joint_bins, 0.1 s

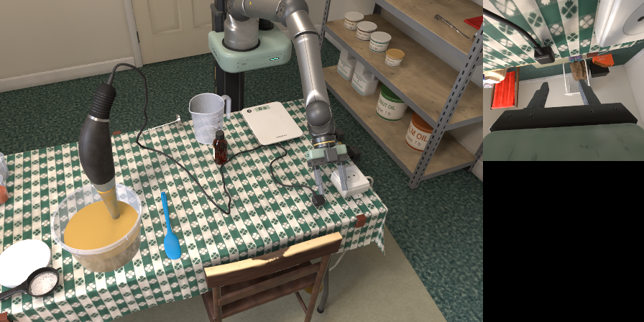R joints -9 66 -19 59 47 8 -27, 889 -17 95, 76 -8 -64, 13 99 3, 59. Torso joints 493. Base. Camera 1520 -537 965, -67 25 -70, 33 94 1

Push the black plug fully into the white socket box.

126 127 122 128 121 136 139 138 128 128 128 128
